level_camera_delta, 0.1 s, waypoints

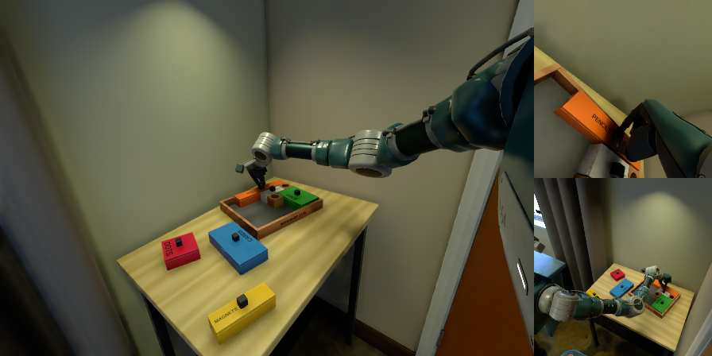R -47 387 858, 22 95 23, -59 -6 80, 4, tips 15 34 124, 15 62 125, 7 44 74, -10 40 66, -20 36 58. Base. Camera 1211, -2 39 92, 100 6 0

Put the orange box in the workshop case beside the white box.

R500499500500500500501t500498500i500501500m500500500r500500500l501499500 B500500500
